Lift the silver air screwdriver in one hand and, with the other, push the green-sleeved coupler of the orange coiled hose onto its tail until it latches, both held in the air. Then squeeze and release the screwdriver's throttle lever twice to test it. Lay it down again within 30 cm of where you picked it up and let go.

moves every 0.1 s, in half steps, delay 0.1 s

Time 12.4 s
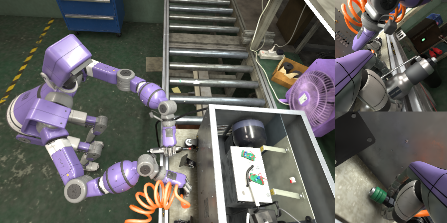C557 R528726289531586460593464495019t515528624i521564625m504562625r488562622e421713288 L512727337508598480494521598039t515480625i521426625m504426625r487426621e456691420

Rt500504500i500496500m500499500r500494500 Lt503467489i499520495m500511497r500505499
Rt500499500i500495500r500494500 Lt503464487i499522494m500512497r500506499
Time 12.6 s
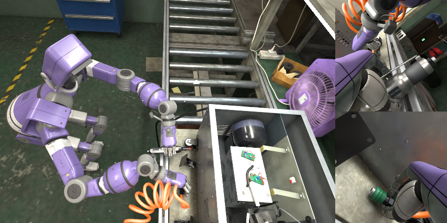C557 R528726289531586460593464495016t515530624i521561625m504560626r488558622e421713288 L512728337508598480494521598036t515478624i521428625m504427625r487426621e456691420

Ri500495500r500494500 Lt503464487i499523494m500513497
Rt500502500i500499500m500499500
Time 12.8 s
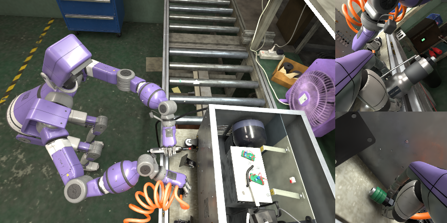C557 R528726289531586460593464495016t516528625i521559626m504560626r487556623e421713288 L512728337508598480495521598035t515478624i521428625m504428625r487427621e456691420

Rt500510498i500497499m500497499r500499499 Lt503464486r501506499
Rt501518495i500493497m500495498 Lm501512496
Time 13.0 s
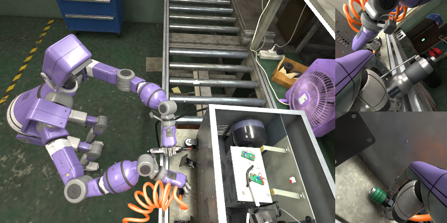C557 R528726289531586460593464495016t516528625i521558626m504560626r487554623e421713288 L512728337508598480495521598034t515478624i520428625m503428625r487427622e456691420

Rt501522493i499490496m500494498r500499499
Rm500494498
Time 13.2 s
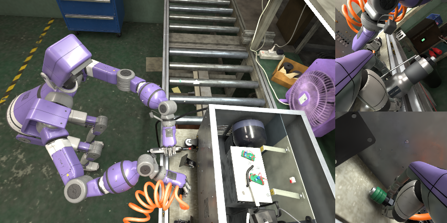C557 R528726289531586460593464495013t516530624i521558625m504559625r487556622e421713288 L512728337508598479495521598034t515477624i520428625m504428625r488427622e456691420

hold
Rr501498499
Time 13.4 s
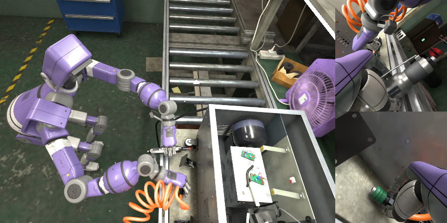C557 R528726289531586460593464495012t516531624i520558625m504558625r487555622e421713288 L512728337508598479495521598034t515477624i520428625m504428625r488427622e456691420

hold
R498496501 L498496501500502500500
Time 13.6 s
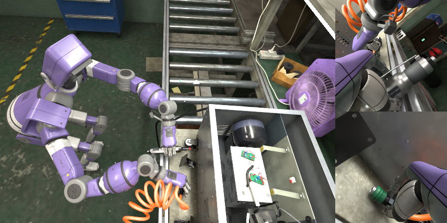C557 R528726289531586460593464495012t516531624i520558625m504558625r487555622e421713288 L512728337508598480495521598034t515477624i520428625m504428625r488427622e456691420

R498488501 L494494501500508500500
R496480500 L489484501500514500500
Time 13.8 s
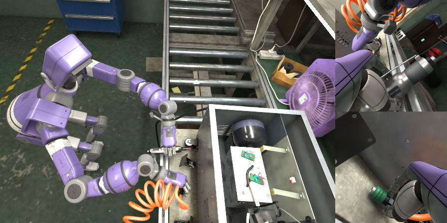C557 R528726290531586460593464495012t516531624i520558625m504558625r488555622e421713288 L512728338508598479496521598034t515477624i520428625m504428625r488427622e456691420

R496476500 L480468500500518500500e494474492
R494476501 L475448503499514498500e508464516
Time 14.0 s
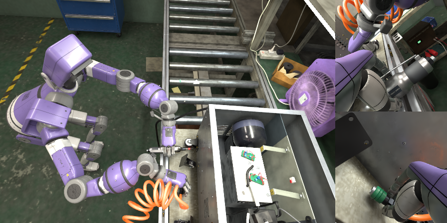C557 R528724289531586460593464495012t516531624i520558625m504558625r488555622e421713288 L511726338506598479501521598034t516478624i520428625m504428625r488428622e455690418

R495476503 L473428513e516460543
R495478503 L477424517500496500500e515462559
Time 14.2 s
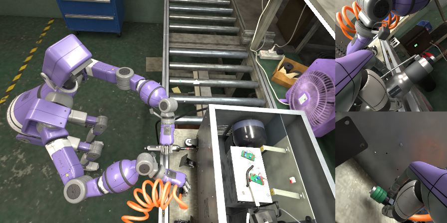C557 R527722289531586460593464495012t516531624i520558625m504558625r488555622e421712288 L508721338506598479506521598034t516478624i520428625m504428625r488428622e455687419

R495478503 L488442517498480501500e516466563
R495480503502500499500 L498468514497468499500e514472567
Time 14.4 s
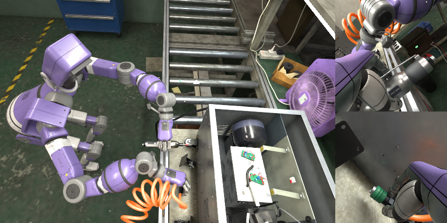C557 R527720290531586460593464495012t516531624i520558625m504558625r488555622e421711288 L506714340507598479503521598034t516478624i520428625m504428625r488428622e457683425

R494478505503498496500 L503476512496462500500
R488480508502498495500 L503476512495462498500
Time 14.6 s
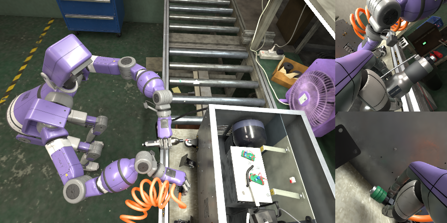C557 R526718290532586461593464495012t516531624i520558625m504558625r488555622e421710288 L506712341510597479491522597034t516478624i520428625m504428625r488428622e459680432

R486482509501498493500 L503478512495462498500
R486482509501498493500 L503480512495462498500
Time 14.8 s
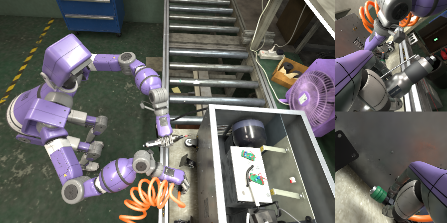C557 R525716291534586461592462496012t516531624i520558625m504558625r488555622e420710287 L507710342514597479478523595034t516478624i520428625m504428625r488428622e459677437

R484482512504498489500 L503480512496462500500t501464486r500506499
R480484518505496487500 L502480510497462499500
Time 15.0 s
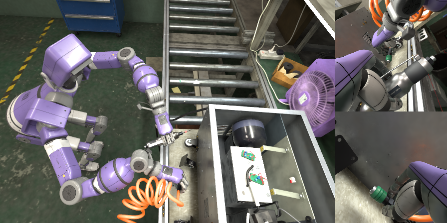C557 R524714292537585462591459496012t516531624i520558625m504558625r488555622e419710286 L508708343517596480466525590034t516478624i520428625m504428625r488428622e459673441

R479486521505496487500 L503482512497462499500e488458508
R479486521505496487500 L503486512496462497500e492474506
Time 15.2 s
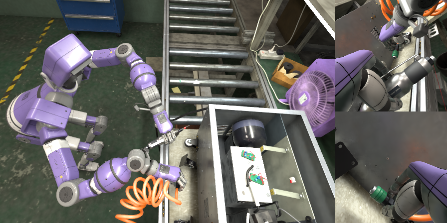C557 R522713294542584464589455497012t516531624i520558625m504558625r488555622e416710285 L508707344520596482454526585034t516478624i520428625m504428625r487428622e457667442

R478484524504496485500e471496485 L504488514495460498500e495486504
R477488526504494485500 L502488510495460498500e496492502
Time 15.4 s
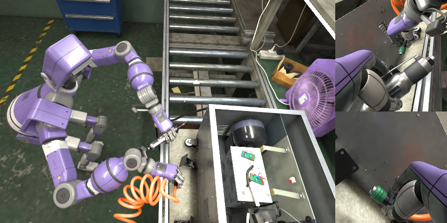C557 R520711296546582466587450497012t516531624i520558625m504558625r488556622e414710283 L509706346523596483443527578034t516478624i520428625m504428625r487428622e456665443

R476486524506494484500 L502488510495462498500e500498491
R478488524506496484500 L502494510497462499500t500464486i500522493e502510490
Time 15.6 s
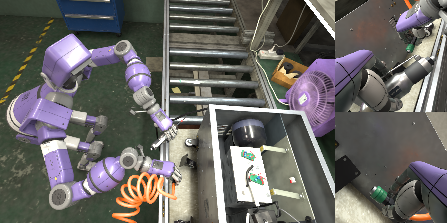C557 R518710299551580468584445499012t516531624i520558625m504558625r488556622e410709282 L509705347526595485433529568034t516478624i520428625m504429625r487428622e456664443

R479488525506496484500 L505494511497462499500e502508481
R479484525506496484500 L504494509496462497500e498498477
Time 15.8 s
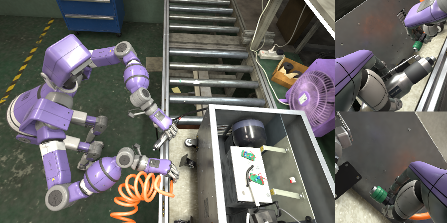C557 R516709301556577471581441499012t516531624i520558625m504558625r488556622e407709280 L510705348528595487424530558034t516478624i521429625m504429625r487428622e456665442

R476486524506496484500 L502494510496462497500e495494476
R478488524504496485500 L502498510496462497500e499506474
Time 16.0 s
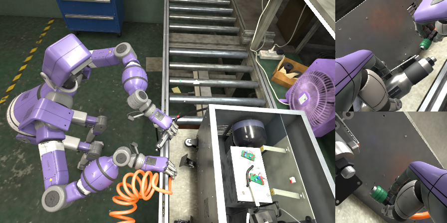C557 R514707304561575473577436499012t516531624i520558625m504558626r487556622e405709279 L511705349530595490418532547034t515478624i521429625m504429625r487428622e456665440

R478488524504494485500 L505498511496460497500e502518471
R478484524505494482500 L505500511496462497500e503522468
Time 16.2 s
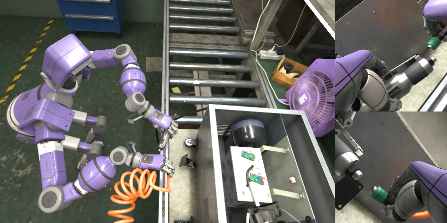C557 R512706307565572475574432499012t515532624i520558625m504559626r487556622e402708279 L511705350532594493412533535034t515478624i521429625m504429625r487428622e456666437

R477488522506496484500e483500497 L502504510497462499500e502526466
R482488517505496487500e480494494 L504502509497468499500e499524470
